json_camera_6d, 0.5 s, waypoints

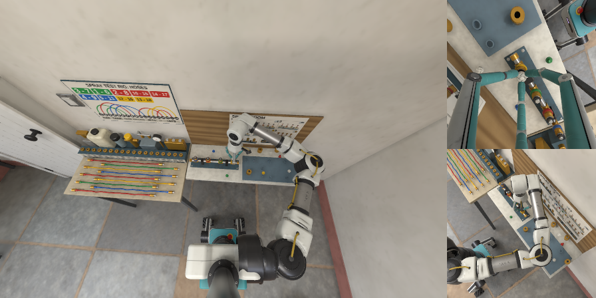R 63 59 962, 0 48 88, -90 39 -21, 16, tips 0 -14 199, 12 7 200, -14 8 200. Base. Camera 979, 0 -47 -88
{"arm": {"position": [0.063, 0.059, 0.962], "rotation": [0.439, 0.786, -0.435, -0.898, 0.386, -0.209], "gripper": 0.016, "thumb": [0.000, -0.014, 0.199], "index": [0.012, 0.007, 0.200], "middle": [-0.014, 0.008, 0.200]}, "base": [0.000, 0.000, 0.000]}

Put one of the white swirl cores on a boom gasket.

{"arm": {"position": [0.063, 0.059, 0.966], "rotation": [0.439, 0.790, -0.428, -0.898, 0.388, -0.207], "gripper": 0.001, "thumb": [0.000, -0.010, 0.198], "index": [0.007, 0.003, 0.197], "middle": [-0.008, 0.005, 0.198]}, "base": [0.000, 0.000, 0.000]}
